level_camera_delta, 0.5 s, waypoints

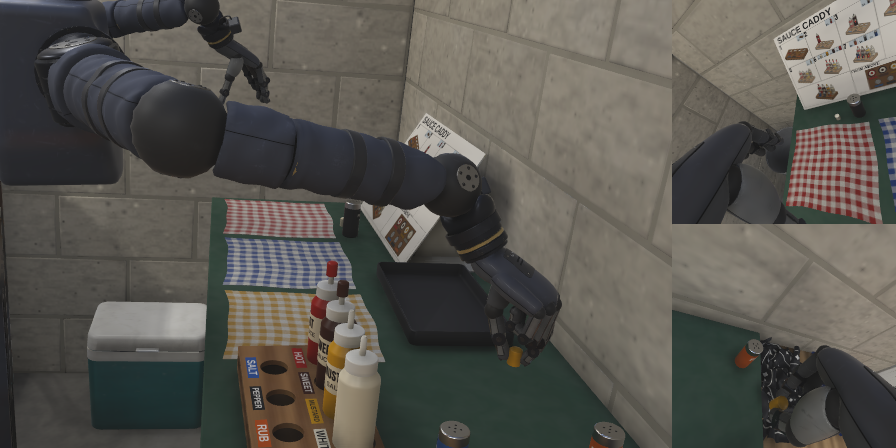R 254 420 795, 0 100 0, 94 0 -35, 3, tips 15 34 124, 16 59 125, 7 45 63, -10 43 56, -22 42 51. L -182 303 1680, 0 100 0, -77 0 -64, 96, tips 15 12 123, 21 -106 124, 4 -106 125, -13 -107 122, -28 -104 102. Base. Camera 605, 3 33 94, 100 -9 0

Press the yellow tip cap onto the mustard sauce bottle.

R335451560500473501497t501515495i503485494m500500500r500500500l501499500 L500500500 B500500500
